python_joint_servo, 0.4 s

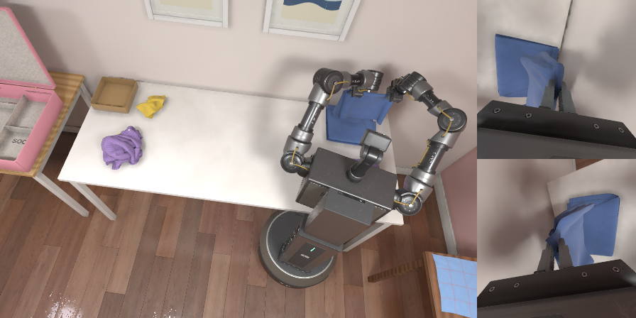R joints 129 9 -117 76 -63 23 55, 667 -101 1112, 41 11 -91, -88 -23 -42, 10. L joints 137 1 -124 84 -65 25 93, 617 89 1112, 41 11 -91, 88 22 42, 10. Torso joints 643. Base. Camera -663 283 2344, 46 15 -88, 38 -93 4
right.servo_j([2.258, 0.163, -2.051, 1.319, -1.104, 0.396, 0.964])
right.gripper.move(0.010)
left.servo_j([2.395, 0.015, -2.169, 1.463, -1.143, 0.443, 1.629])
left.gripper.move(0.010)
torso.move(0.643)
base.move(0.000, 0.000, 0.000)

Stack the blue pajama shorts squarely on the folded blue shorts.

right.servo_j([2.183, 0.077, -2.107, 1.107, -1.037, 0.408, 0.883])
right.gripper.move(0.006)
left.servo_j([2.318, -0.008, -2.226, 1.319, -1.120, 0.384, 1.532])
left.gripper.move(0.006)
base.move(0.000, 0.000, 0.001)
